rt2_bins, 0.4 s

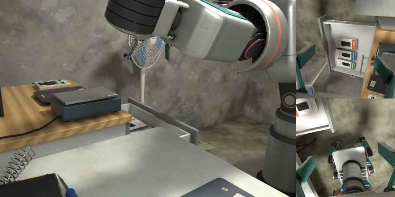R 424 -27 465, 1 1 -100, 0 -100 -1, 144. L 408 365 424, 23 -29 -93, 22 95 -24, 137. Camera -395 960 611, 77 -57 -30, -58 -81 3

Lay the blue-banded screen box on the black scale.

0 126 126 128 128 128 128 0 172 89 94 134 108 87 23
